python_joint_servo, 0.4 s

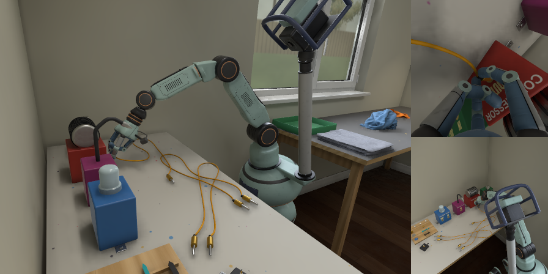R joints 12 18 86 21 30 -29, 667 -96 851, 57 3 -82, 82 4 57, 15, tips 0 28 102, 12 -2 142, -6 -4 138. Torso joints 49. Base. Camera 832 855 1243, -50 -81 -32, -86 51 4
arm.servo_j([0.206, 0.320, 1.503, 0.370, 0.516, -0.507])
arm.gripper.move(0.015)
arm.move_thumb(0.000, 0.028, 0.102)
arm.move_index(0.012, -0.002, 0.142)
arm.move_middle(-0.006, -0.004, 0.138)
torso.move(0.049)
base.move(0.000, 0.000, 0.000)

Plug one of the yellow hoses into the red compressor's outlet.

arm.servo_j([0.206, 0.316, 1.514, 0.370, 0.510, -0.505])
arm.gripper.move(0.007)
arm.move_index(0.015, 0.003, 0.141)
arm.move_middle(-0.011, 0.001, 0.142)
